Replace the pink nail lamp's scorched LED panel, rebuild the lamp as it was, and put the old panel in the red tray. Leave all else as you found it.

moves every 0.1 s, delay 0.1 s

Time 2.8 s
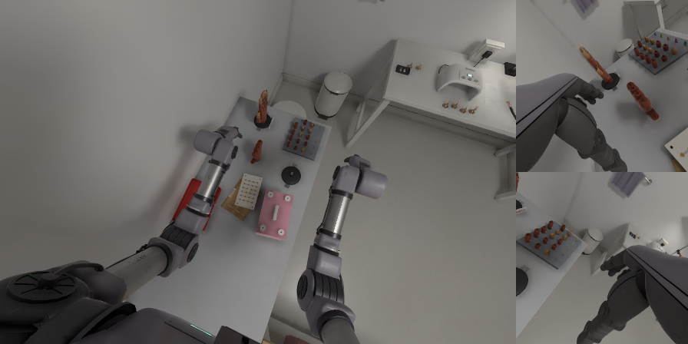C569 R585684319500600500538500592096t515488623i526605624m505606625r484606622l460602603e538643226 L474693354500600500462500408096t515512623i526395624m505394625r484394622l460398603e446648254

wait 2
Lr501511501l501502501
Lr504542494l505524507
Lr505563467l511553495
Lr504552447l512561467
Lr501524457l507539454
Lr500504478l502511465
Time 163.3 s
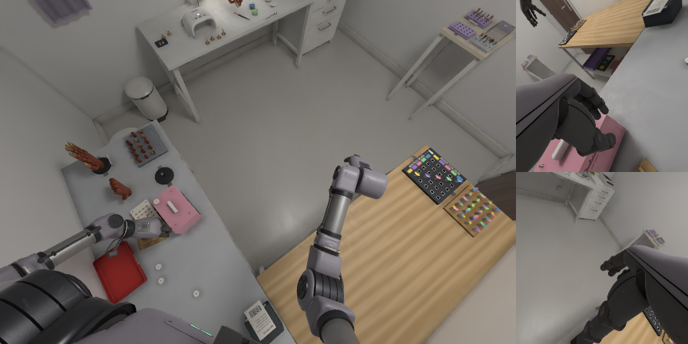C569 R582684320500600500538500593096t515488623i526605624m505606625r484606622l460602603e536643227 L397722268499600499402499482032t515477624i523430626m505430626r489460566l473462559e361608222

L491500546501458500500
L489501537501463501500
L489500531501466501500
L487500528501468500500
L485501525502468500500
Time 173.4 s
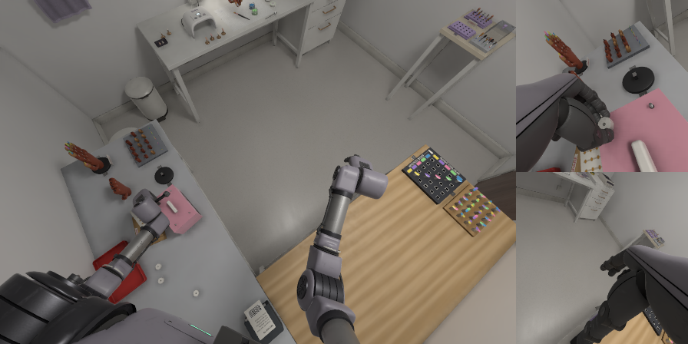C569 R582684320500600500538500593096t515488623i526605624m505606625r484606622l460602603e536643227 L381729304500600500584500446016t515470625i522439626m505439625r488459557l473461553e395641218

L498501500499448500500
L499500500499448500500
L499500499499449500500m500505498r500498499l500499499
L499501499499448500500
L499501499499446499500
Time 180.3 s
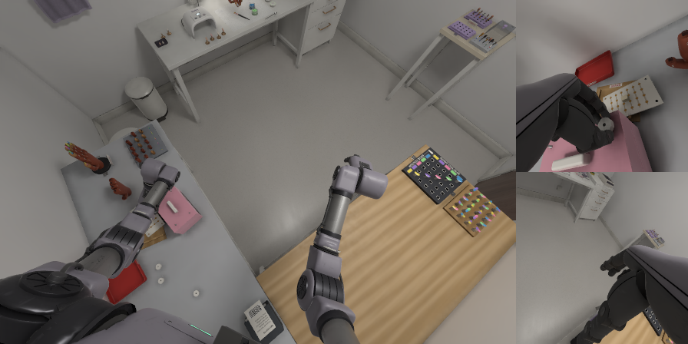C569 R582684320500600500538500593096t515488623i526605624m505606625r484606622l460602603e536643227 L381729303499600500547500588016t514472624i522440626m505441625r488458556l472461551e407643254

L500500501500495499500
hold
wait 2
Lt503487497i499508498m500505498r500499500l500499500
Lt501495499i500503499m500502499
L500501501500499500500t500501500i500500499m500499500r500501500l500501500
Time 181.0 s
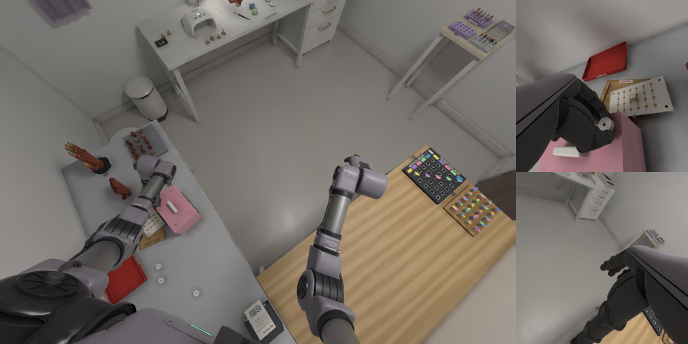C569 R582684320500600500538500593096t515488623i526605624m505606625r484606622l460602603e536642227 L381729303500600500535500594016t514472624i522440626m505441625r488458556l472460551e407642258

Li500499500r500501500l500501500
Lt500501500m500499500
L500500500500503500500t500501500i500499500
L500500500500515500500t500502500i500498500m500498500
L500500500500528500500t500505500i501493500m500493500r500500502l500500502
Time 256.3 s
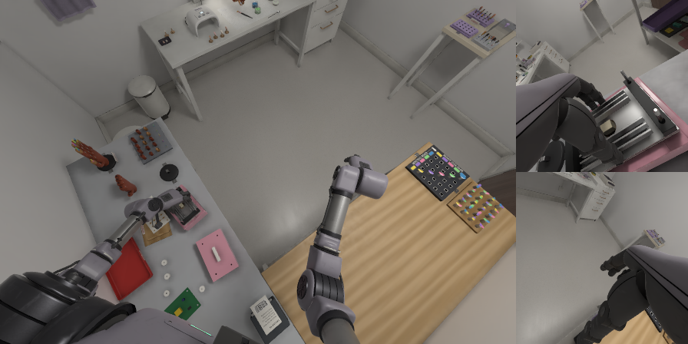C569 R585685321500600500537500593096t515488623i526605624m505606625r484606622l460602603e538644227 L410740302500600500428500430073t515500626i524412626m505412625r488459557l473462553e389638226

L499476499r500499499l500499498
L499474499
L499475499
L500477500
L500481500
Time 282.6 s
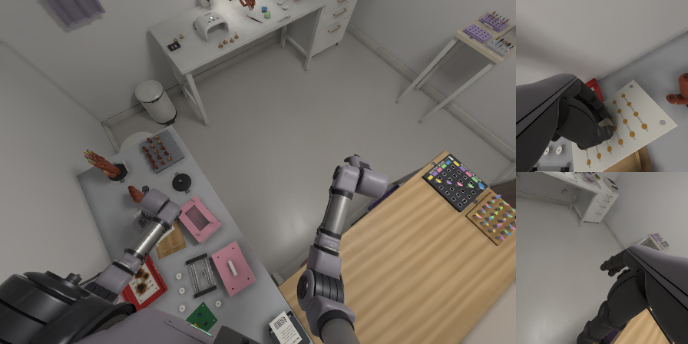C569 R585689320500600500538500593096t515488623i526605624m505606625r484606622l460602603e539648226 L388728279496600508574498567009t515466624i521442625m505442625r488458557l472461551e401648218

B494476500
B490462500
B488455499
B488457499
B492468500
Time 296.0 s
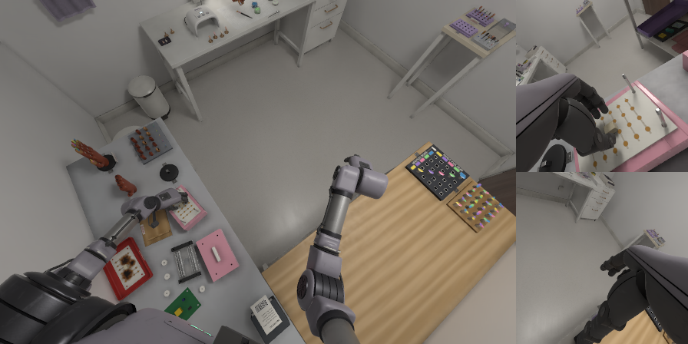C569 R585685321500600500537500593096t515488623i526605624m505606625r484606622l460602603e538644227 L409737301502600499425501434036t515478624i523427626m505427625r489460565l473462559e385635226

L503475485500502500500t500512500i501489500m500489500
L504484471500504500500t500512500i501489500m500489500
L505494457500507500500t500512500i501489500m500489500
L506500447500508500500t500511500i501489500m500489500
L507501443500509500500t500510500i501490500m500490500
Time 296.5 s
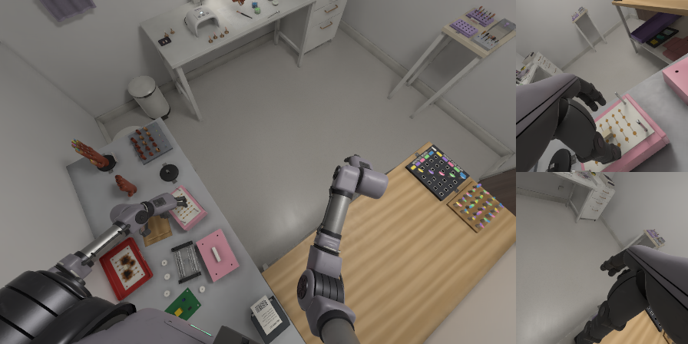C569 R584685321500600500537500593096t515488623i526605624m505606625r484606622l460602603e538644227 L411726290501600500421500439072t515496625i524409626m505410625r489460566l473463559e375625217

L507505442500509500500m500493500
L506512444500509500500
L507520446500508500500t500501500
L506526448500508500500
L506529454499508500500
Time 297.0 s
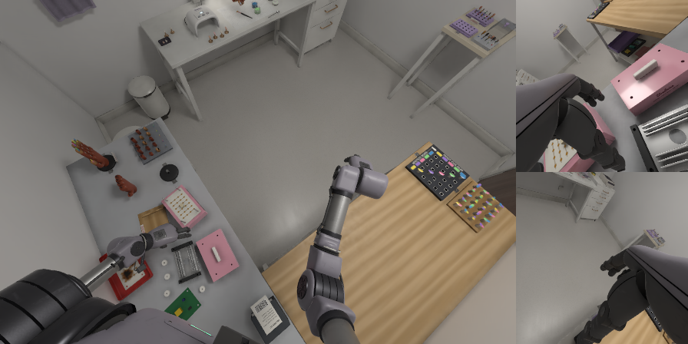C569 R584685321500600500537500593096t515488623i526605624m505606625r484606622l460602603e538644227 L414731259500600500412500452092t515507624i525399626m505400625r489460566l473463559e377620200

L505531458499507500500
L504528469500505500500
L502522480500503500500
L501513491
hold
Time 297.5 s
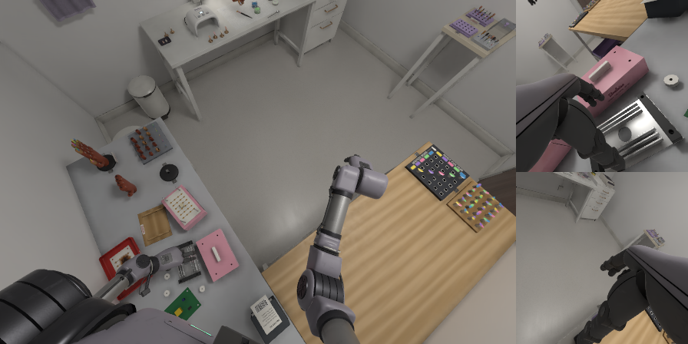C569 R585685321500600500537500593096t515488623i526605624m505606625r484606622l460602603e538643227 L417745240500600500408500462092t515507624i525399626m505400625r489460566l473463559e387626194

hold
hold
hold
L499507500
L499515500
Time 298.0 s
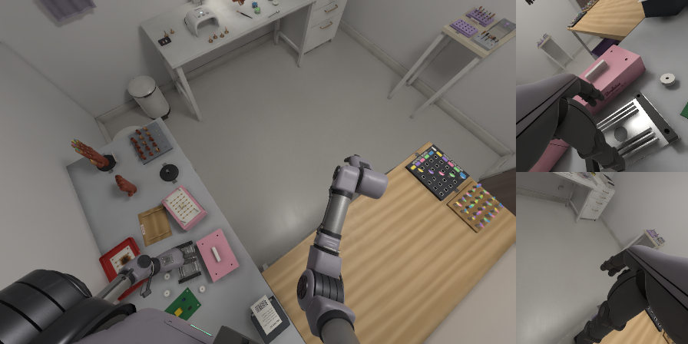C569 R585685321500600500537500593096t515488623i526605624m505606625r484606622l460602603e538644227 L417746239500600500408500462092t515507624i525399626m505400625r489460566l473463559e388627194

L500521501
L500523500
L500520500
L500516500
L500509500
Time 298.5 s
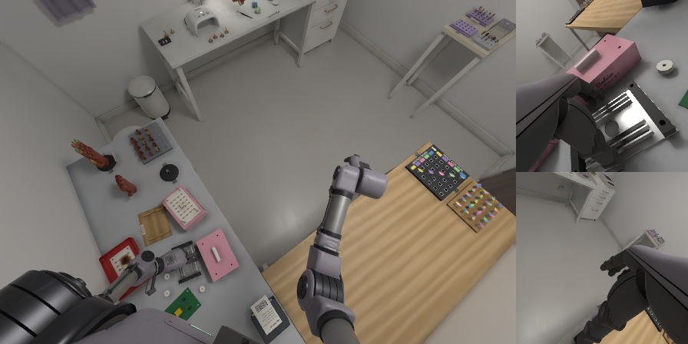C569 R585685321500600500537500593096t515488623i526605624m505606625r484606622l460602603e538644227 L417757239500600500408500462092t515507624i525399626m505400625r489460566l473463559e393634200

hold
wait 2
Lt500499500i500501500m500501500
Lt500496500i500504500m500505500
Lt500496500
Lt500496500i500504500m500505500
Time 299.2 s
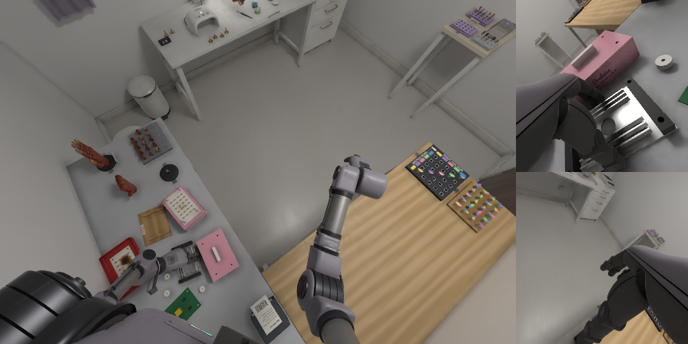C569 R585685321500600500537500593096t515488623i526605624m505606625r484606622l460602603e538644227 L417759239500600500408500462089t515505625i525401626m505401625r489460566l473463559e395636201

Lt500496500i500503500m500505500
Lt500496500i500504500m500505500
Lt500496500m500505500
Lt500501500i500503500m500505500
Li500503500m500499500
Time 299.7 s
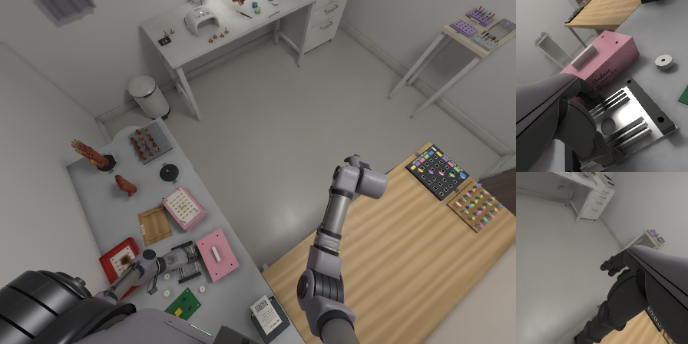C569 R585685321500600500537500593096t515488623i526605624m505606625r484606622l460602603e538644227 L417759239500600500408500462077t515501624i525408626m505409625r489460566l473463559e395636201

Li500503500m500499500
Li500503500
Lt500495501i500501500m500503500
Lt500485501i500506500m500508499r500500498l500500498
Lt501475500i499511500m500513499r500500497
Lt501473499i499513500m500513498l500500497
Li499513500m500514499r500500497
Lr500500497l500500498
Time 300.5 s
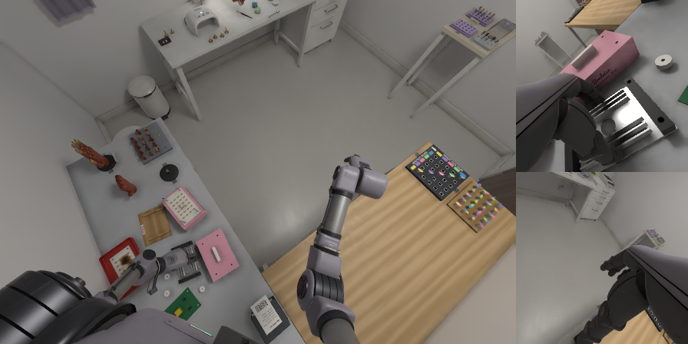C569 R585685321500600500537500593096t515488623i526605624m505606625r484606622l460602603e538644227 L417759239500600500408500462073t515498625i524410626m505410625r489460563l473462557e395636201

Ll500500498
L500499500i499513500r500500497l500500498
L500493500
L500485500t502474499r500499497l500499498
L499476500
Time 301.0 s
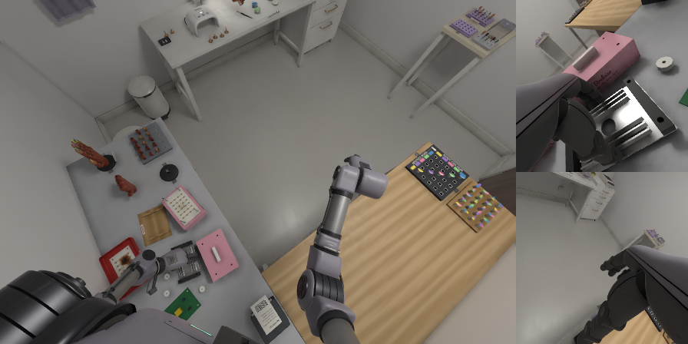C569 R585685321500600500537500593096t515488623i526605624m505606625r484606622l460602603e538644227 L417757239500600500408500462073t514498625i524410626m505410626r489460559l473462554e394635201

L499468502
L499461506500499500500r500499499l500499498
L499457510500498500500
L499456513500498500500
L498458515500497500500r500499499l500499499
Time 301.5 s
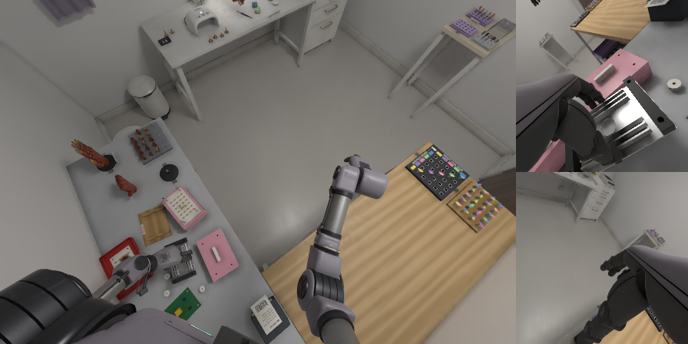C569 R585685321500600500537500593096t515488623i526605624m505606625r484606622l460602603e538644227 L417738242500600500408500460073t515498625i524410626m505410626r488458556l472461551e384623193

L498467518500497500500
L498477522501496500500
L497489530501494499500
L496496538500493499500
L495499545500492500500
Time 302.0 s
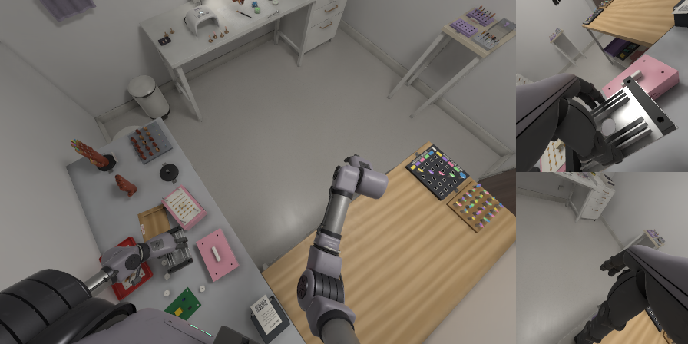C569 R585685320500600500537500593096t515488623i526605624m505606625r484606622l460602603e538643227 L415725255500600500412500453073t515498625i524410626m505410626r488457556l472460551e374614196

L495499547500492500500
L494499549500491500500
L494499549501491501500
L494500549501491501500
L494500548500491500500
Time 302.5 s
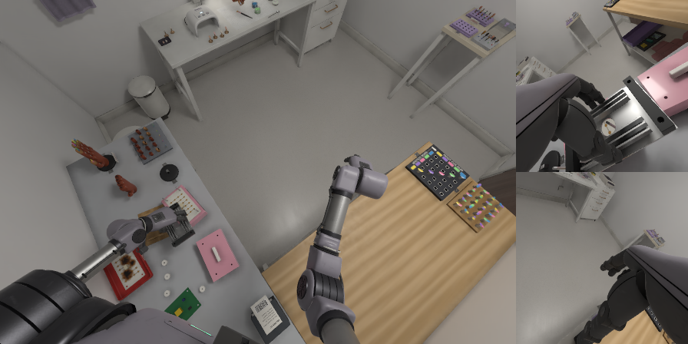C569 R585685321500600500537500593096t515488623i526605624m505606625r484606622l460602603e538644227 L412725280500600500420500440073t515498625i524410626m505410626r488457556l472460551e374621209

L494499544500492500500
L496499536500493500500
L497500526501495500500
L498500519501497500500
L499499509
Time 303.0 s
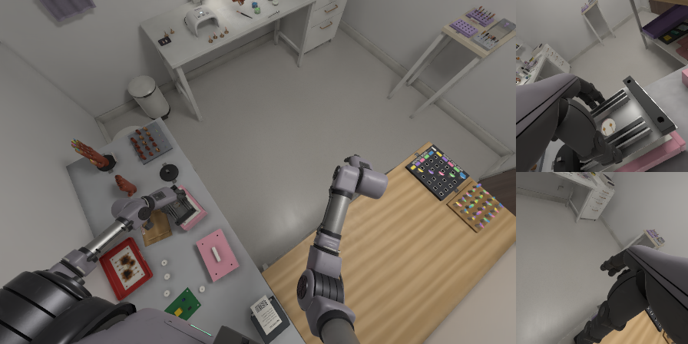C569 R585685321500600500537500593096t515488623i526605624m505606625r484606622l460602603e538644227 L410725300501600500428500430073t515498625i524410626m505410626r488457556l472460551e377628220

L500499503
L499500500500500501500
hold
L500499500
hold
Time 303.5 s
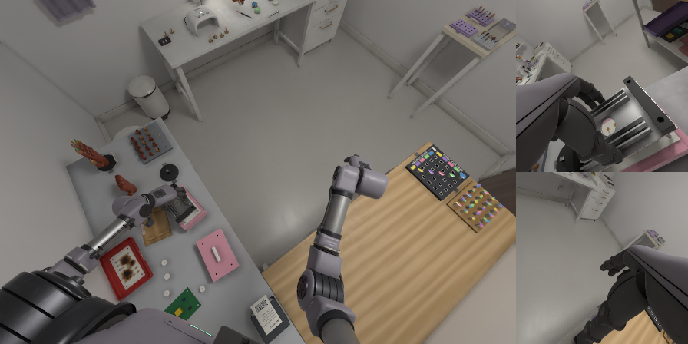C569 R585685321500600500537500593096t515488623i526605624m505606625r484606622l460602603e538644227 L409725301500600500429500430073t515498625i524410626m505410626r488457556l472460551e378629222

L500503500
L500507501
L500508501
L500506500
L500506500
L500505500
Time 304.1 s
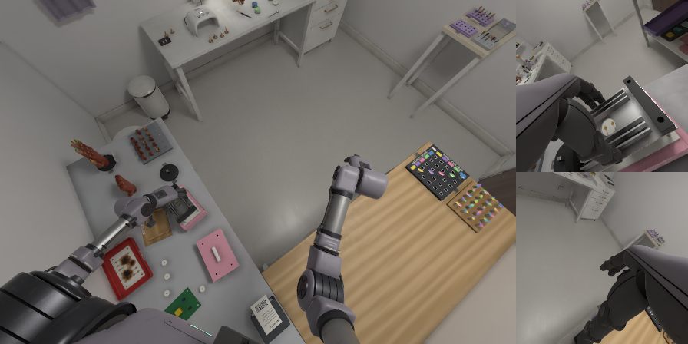C569 R585685321500600500537500593096t515488623i526605624m505606625r484606622l460602603e538644227 L409728301500600500429500430073t515498625i524410626m505410626r488457556l472460551e380631222

L500503500
hold
hold
L500499501
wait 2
Lt503474499
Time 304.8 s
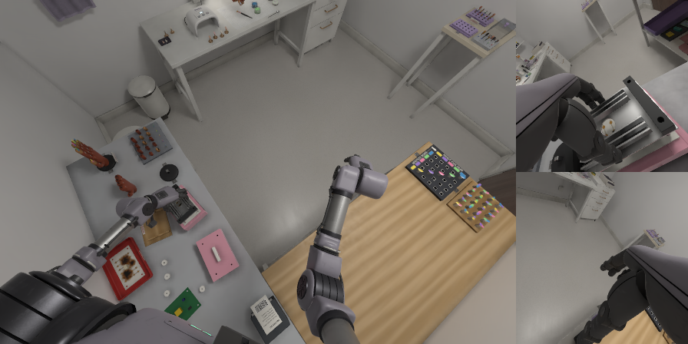C569 R585685321500600500537500593096t515488623i526605624m505606625r484606622l460602603e538644227 L409730301500600500429500430073t515498625i524410626m505410626r488457556l472460551e382632222

L499499501
hold
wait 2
L499499501
L499499501500501500500
L499499500
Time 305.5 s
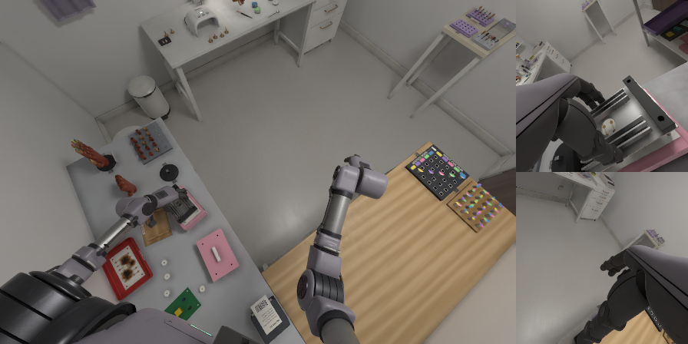C569 R585685321500600500537500593096t515488623i526605624m505606625r484606622l460602603e538644227 L409729302500600500429500430073t516498625i524410626m505410626r488457556l472460551e381632223

L499499499
L500500499
L502500499
L502499500t501474499i499514500m500513498
L501499502
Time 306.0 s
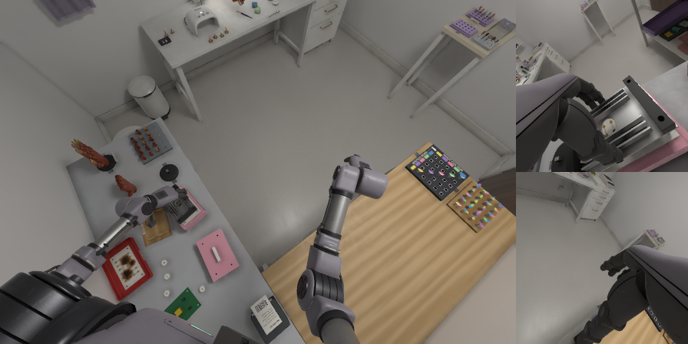C569 R585685321500600500537500593096t515488623i526605624m505606625r484606622l460602603e538644227 L409730301500600500428500430073t516498625i524410626m505410626r488457556l472460551e381632223

L499501503
L498502501
L498501499
L498500498
L500500498
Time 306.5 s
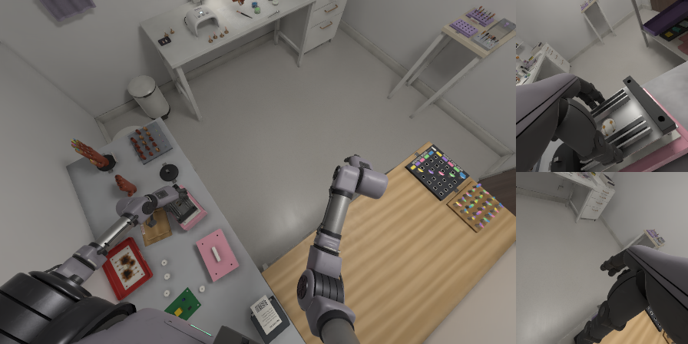C569 R585685321500600500537500593096t515488623i526605624m505606625r484606622l460602603e538644227 L409730302500600500428500430073t516498625i524411626m505411625r488457556l472460551e382632223

L501500499t500474499
L502500501
L501500502
L499500502
L498500501
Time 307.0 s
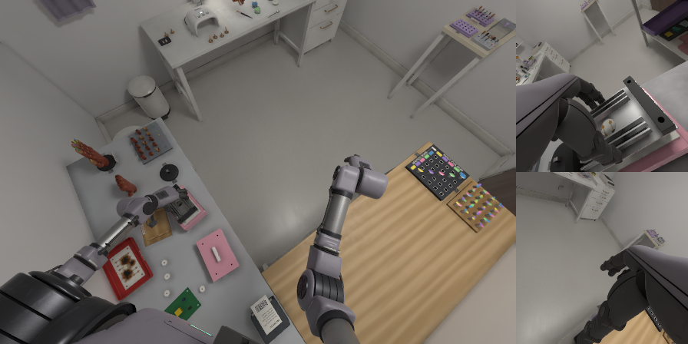C569 R585685321500600500537500593096t515488623i526605624m505606625r484606622l460602603e538644227 L409730302500600500428500430073t515498625i524411626m505411625r488457556l472460551e382632223

hold
L499499499
hold
L500500500
L500502501
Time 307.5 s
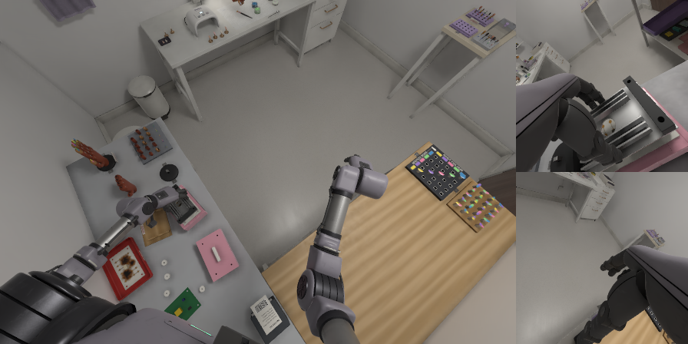C569 R585685321500600500537500593096t515488623i526605624m505606625r484606622l460602603e538644227 L409731301500600500428500430073t515498625i524411626m505410625r488457556l472460551e382632223

L500503501
hold
hold
hold
L500505500
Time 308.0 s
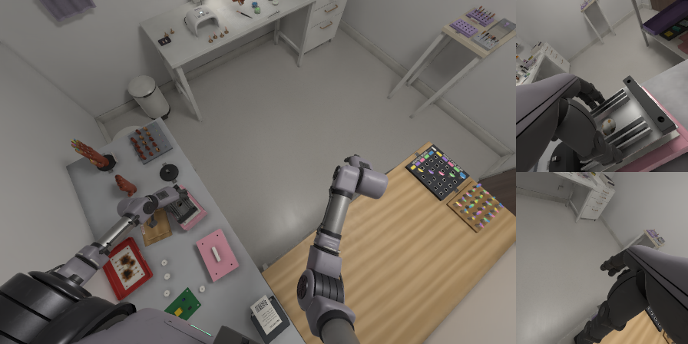C569 R585685321500600500537500593096t515488623i526605624m505606625r484606622l460602603e538643227 L409732302500600500428500430073t515498625i524411626m505410625r488457556l472460551e383633223

L500512500
L500517500
L500518500
L500516500
L500511500
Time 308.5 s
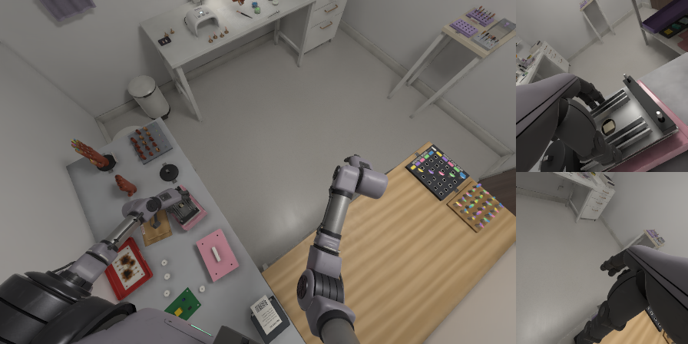C569 R585685321500600500537500593096t515488623i526605624m505606625r484606622l460602603e538644227 L409739301500600500428500430073t515498625i524411626m505410625r488457556l472460551e387637225

L499505501
hold
L500500500
hold
L500500500500499500500t501481500i499510500m500510499
Lt500494500i500503500m500503500
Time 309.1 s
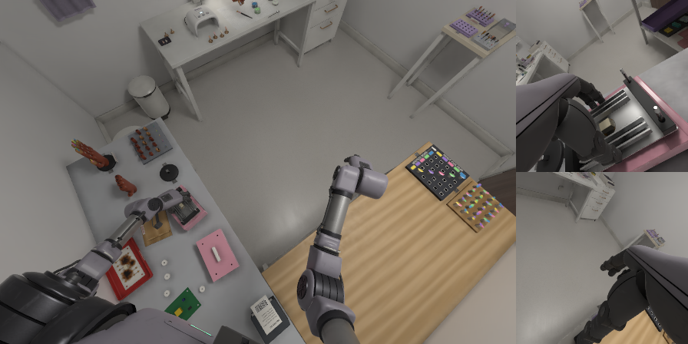C569 R585685321500600500537500593096t515488623i526605624m505606625r484606622l460602603e538644227 L409742301500600500428500430073t515498625i524411626m505410625r488457556l472460551e390638227

L499500500t500501500i500499500m500499500
hold
Li500499500m500499500
Lt500500501i500499500m500499500
Lt500502500i500497500m500497500
Lt500507499i501491500m500491500r500501503l500501502
L500499500i501492500r500501505l500501504
L500494501r500501505l500501505
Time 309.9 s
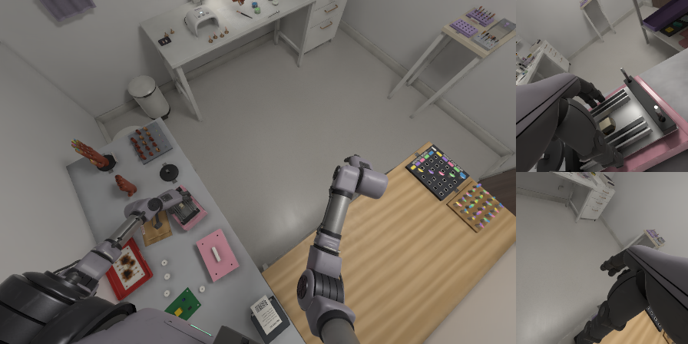C569 R585685321500600500537500593096t515488623i526605624m505606625r484606622l460602603e538644227 L409742301500600500429500430087t514504625i525402626m505403626r488458557l472461552e390638227

L500489500t501501500r500501506l500501505
L500486500r500501505l500501504
L500487499r500501504l500501504
L500492500
L500497500
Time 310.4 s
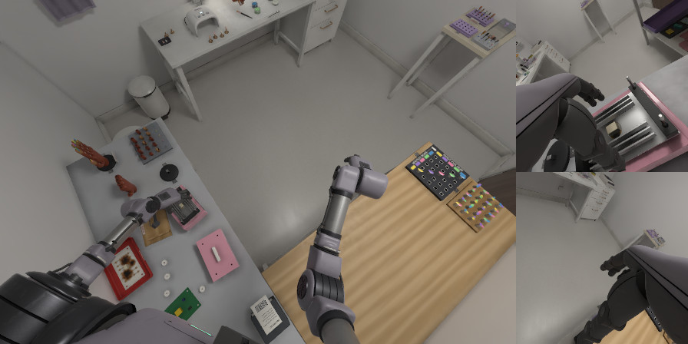C569 R585685321500600500537500593096t515488623i526605624m505606625r484606622l460602603e538644227 L409736302500600500429500430093t515507624i525400625m505399625r489460565l473462559e386636224

Lr500500501
hold
L500499500t500498500i500502500m500501500
L500490500t500494500i500505500m500505500
L500481498500501500500t500491500i499508500m500508500
L500477490500504500500t500490500i499510500m500510500
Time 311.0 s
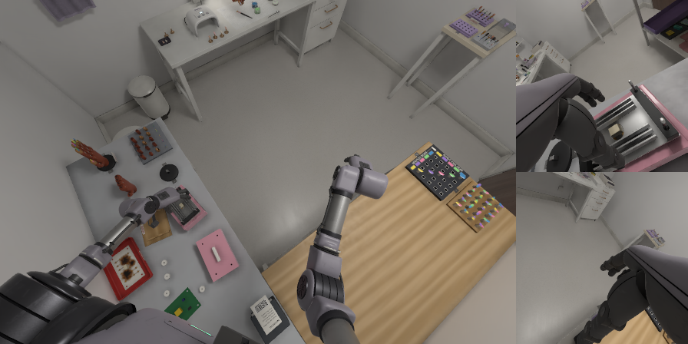C569 R585685321500600500537500593096t515488623i526605624m505606625r484606622l460602603e538644227 L409733302500600500429500430085t515503624i525403626m505402625r489460566l473462560e384634224

L501479480500508500500t500490500i499510500m500511500
L502488464500514500500t500489500i499510500m500511500
L502496450500520500500t500489500i499511500m500511500
L503500441500524500500t500489500i499511500m500511500
L503502437500525499500t500490500i499510500m500511500
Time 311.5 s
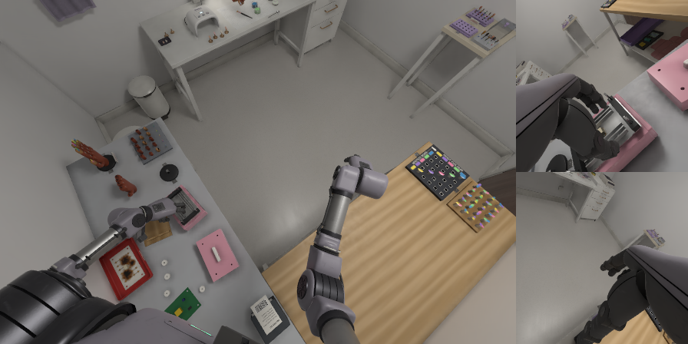C569 R585685321500600500537500593096t515488623i526605624m505606625r484606622l460602603e538644227 L410726284499600500414499449053t515487625i524420626m505419626r489460566l473462560e374623217

L503508436499525499500t500498500i500502500m500502500
L503514437499525500500t500488498i500506499m500506498r500500498l500500498
L504518438500525500500t499500500i500502500m500502500r500501500l500501500
L504519438500525499500t500501500i500501500m500501500l500500501
L503519439499525500500t501492498i500505499m500505499r500500499l500500499
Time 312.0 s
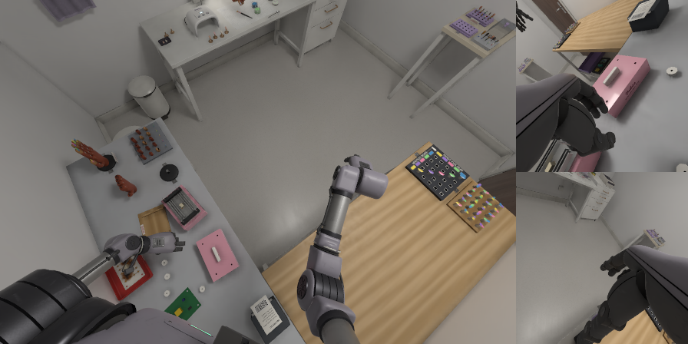C569 R585685321500600500537500593096t515488623i526605624m505606625r484606622l460602603e538644227 L412732251500600501400500493034t515477624i523428625m505428625r489460565l473463559e373619205

L503520438499525500500t500500501i500500499m500501500r500499500l500499500
L503521438499525500500t500501500i500499500
L503520438499524500500i500497501m500498501r500500501l500500501
L503519439500524500500t500502500
L503519439500524500500m500499500
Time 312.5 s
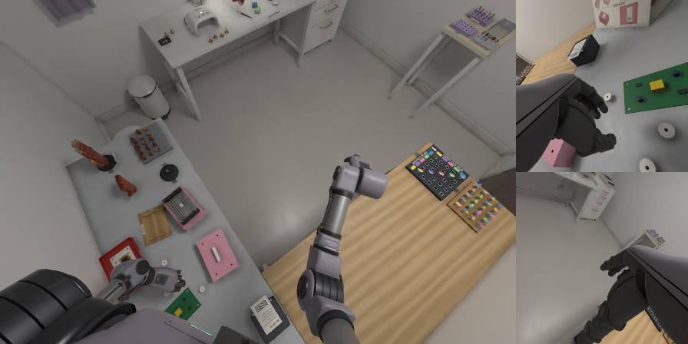C569 R585685321500600500537500593096t515488623i526605624m505606625r484606622l460602603e538644227 L414742218500600501407500537035t515478624i523428625m505429625r489460566l473462559e385623191

L504519442499523501500
L504517449499521501500
L503513460499517500500
L501509472500511500500
L500504486500506501500
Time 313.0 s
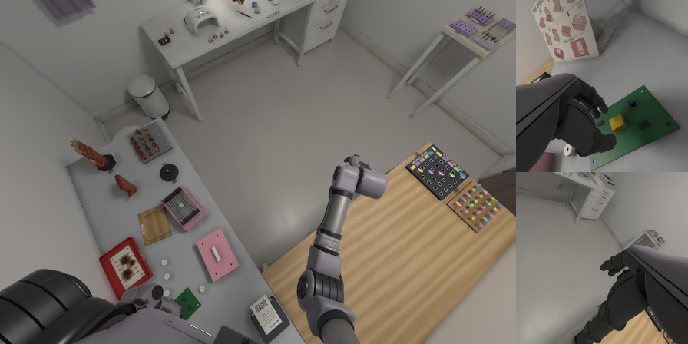C569 R585685321500600500537500593096t515488623i526605624m505606625r484606622l460602603e538643227 L415750191501600500427500568035t515478624i523428626m505428625r489460566l473462560e401627181

hold
hold
hold
L501509500
L501517500
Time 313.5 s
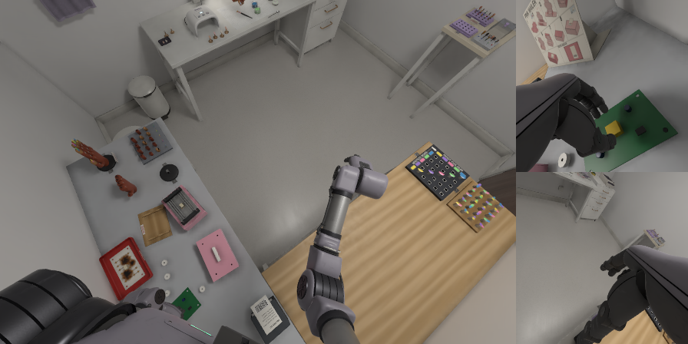C569 R584685321500600500537500593096t515488623i526605624m505606625r484606622l460602603e538644227 L415751189500600500429500571035t515478624i523428626m505428625r489460566l473462560e403628179

L501519501
L500516501
L499510500
hold
hold
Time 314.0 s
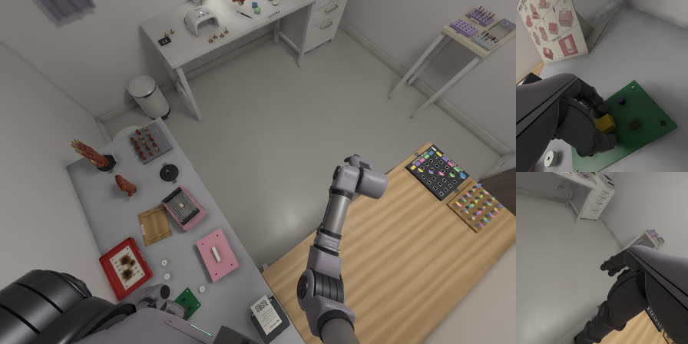C569 R585685321500600500537500593096t515488623i526605624m505606625r484606622l460602603e538644227 L415759189500600500429500571035t515478624i523428626m505428625r489460566l473462560e407634185

L500500500
Lt500498500i500502500m500501500
Lt500495500i499506500m500505500
hold
Lt500496500i499506500m500505500
Lt500496500i499506500m500505500
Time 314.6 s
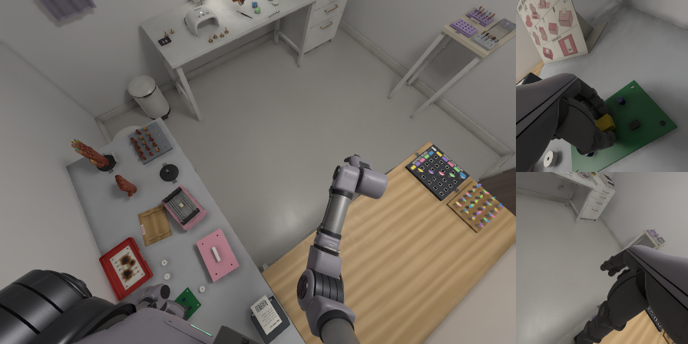C569 R585685321500600500537500593096t515488623i526605624m505606625r484606622l460602603e538644227 L415759189500600500429500571026t515474624i522433626m505432625r489460566l473462560e407634185

Lt500496500i499506500m500505500
Lt500496500i499506500m500505500
Lt500501500i500501499m500505500
Lt500496499i500503499m500501500
Lt501490497i500505498m500502498r500500498l500500498
Lt501484495i499508498m500504497r500500497
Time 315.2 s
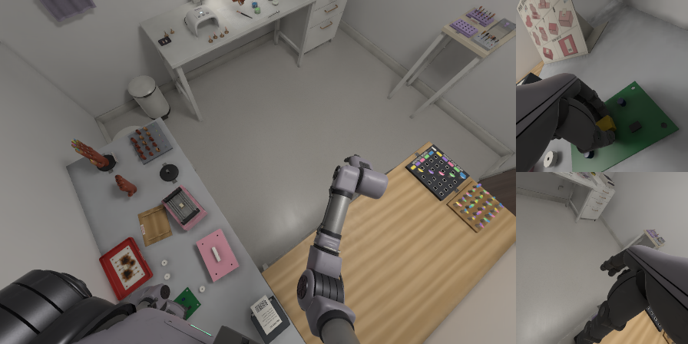C569 R585685321500600500537500593096t515488623i526605624m505606625r484606622l460602603e538644227 L415759189500600500429500571019t515473625i522438625m505438626r489460566l473462559e407634185

Lt501484496l500500497
Lm500506498r500500497
Lt502486496i499508497r500500497l500500498
Ll500500498
Lr500500497l500500498
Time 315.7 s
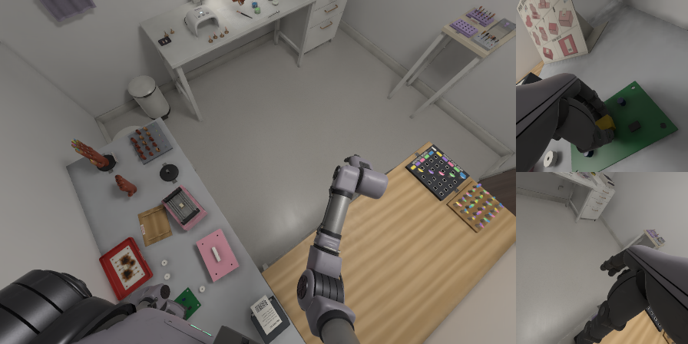C569 R585685321500600500537500593096t515488623i526605624m505606625r484606622l460602603e538644227 L415759189500600500429500571017t515470624i522438625m505438625r489460561l473462556e407634185

L500499500
L500492502500499500500r500499497l500499498
L500485505500497500500
L498480516500493500500
L498477528500489499500r500499499l500499498
L498477538500486499500
